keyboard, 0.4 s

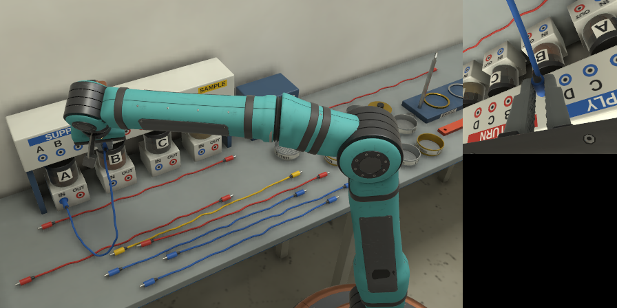R -297 790 913, -9 87 49, -98 1 -19, 12. Camera 1056, 0 67 74, 100 -1 0

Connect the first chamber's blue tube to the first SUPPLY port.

> a83 f14 s32 q11 x12
